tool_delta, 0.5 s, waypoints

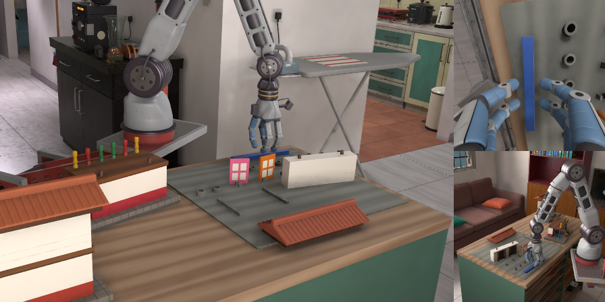R 142 558 1629, 0 100 0, 48 0 -88, 32, tips 19 -24 147, 18 24 147, -18 24 146, -18 -24 146. Base. Camera 603, 2 34 94, 100 -5 0

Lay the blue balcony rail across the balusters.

R500500522i500500500m500499500r500501500 B500500500
